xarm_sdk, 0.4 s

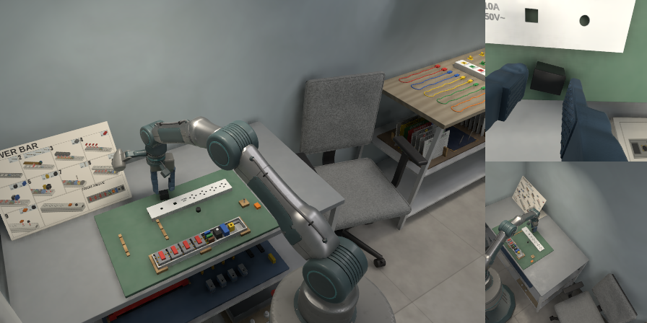R 727 167 864, 3 9 -100, 31 95 9, 39. Base. Camera -285 532 1862, 62 -46 -64, -59 -81 1
arm.set_servo_cartesian([727.2, 166.8, 863.7, 174.9, -0.1, 162.1])
arm.set_gripper_position(366)
base.move(0.0, 0.0, 0.0)

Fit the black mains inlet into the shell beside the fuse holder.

arm.set_servo_cartesian([726.9, 166.0, 854.4, 174.8, 0.0, 162.1])
base.move(0.2, -0.2, 0.0)
